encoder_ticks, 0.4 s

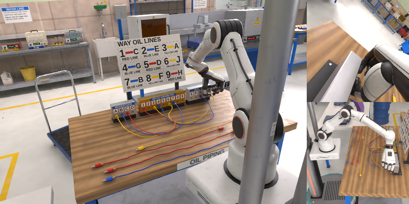R joints 21 40 80 -63 69 77, 647 -361 46, -6 0 -100, -8 -100 0, 3, tips 24 49 155, 25 85 157, 9 62 101, -14 57 90, -31 57 81. Torso joints 530. Base. Camera -306 532 590, 82 -41 -41, -47 -88 -6
2288,2508,2962,1334,2837,2921,3,24,49,155,25,85,157,9,62,101,-14,57,90,-31,57,81,530,0,0,2048

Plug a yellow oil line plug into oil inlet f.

2295,2459,3011,1334,2858,2938,3,24,49,155,25,84,156,9,62,105,-14,57,94,-31,57,83,530,0,0,2048
